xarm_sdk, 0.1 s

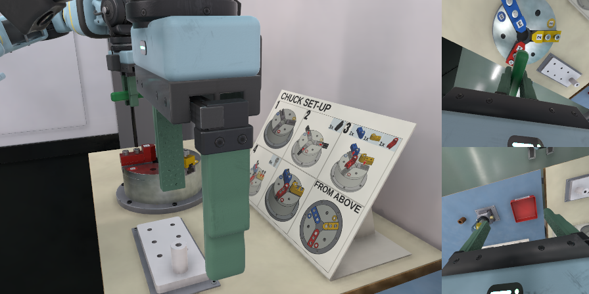R 312 -388 300, 0 0 -100, 0 100 0, 110. L 353 282 259, 1 -1 -100, 30 -95 1, 17. Base. Camera 255 -598 413, 34 89 -31, 93 -36 -2
right.set_servo_cartesian([312.2, -387.6, 299.7, 180.0, 0.0, -180.0])
right.set_gripper_position(850)
left.set_servo_cartesian([353.2, 281.9, 259.4, 179.4, -0.2, 17.5])
left.set_gripper_position(134)
base.move(0.0, 0.0, 0.0)

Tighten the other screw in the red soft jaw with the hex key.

right.set_servo_cartesian([312.1, -387.6, 299.9, 180.0, 0.0, -180.0])
left.set_servo_cartesian([352.9, 282.0, 259.3, 179.5, 0.1, 46.2])
left.set_gripper_position(0)
base.move(0.0, 0.1, 0.0)
